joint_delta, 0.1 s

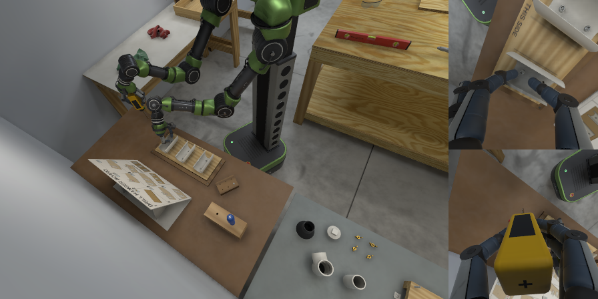R joints -12 37 97 -22 -99 -156, 664 -141 1093, -1 0 -100, -92 39 1, 35, tips 0 -26 144, 12 27 146, -12 27 146. L joints -25 29 82 -36 -101 -113, 609 41 928, -7 -4 -100, 60 80 -7, 52, tips 0 16 145, 12 -17 147, -12 -90 139. Torso joints 642. Base. Camera 565 839 1907, -16 -49 -86, -87 49 -11

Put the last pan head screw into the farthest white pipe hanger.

R500501501499499500485t500532487i500471489m500472490 L538455620488451442501t500500500i500500499m500500501 B500500500
